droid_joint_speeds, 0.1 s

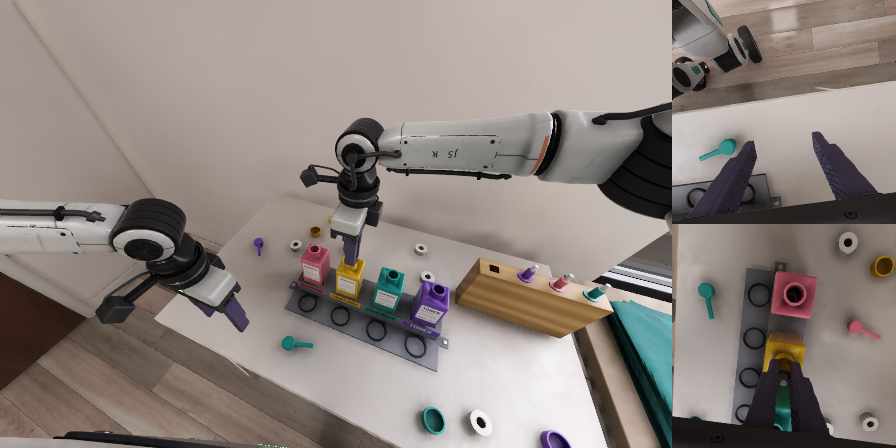R joints 100 10 -103 85 -79 79 0, 458 2 182, 0 0 -100, 96 -28 0, 14. L joints 109 63 -123 134 84 -72 53, 320 250 128, 0 0 -100, 28 96 0, 72. Torso joints 395. Base. Camera 151 8 586, 71 7 -70, 10 -100 0

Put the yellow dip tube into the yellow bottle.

[0.00, 0.00, 0.00, 0.00, 0.00, 0.00, 0.00, 0.75, 0.00, 0.00, 0.00, 0.00, 0.00, 0.00, 0.00, 0.44, 0.000, 0.000, 0.000, 0.00]
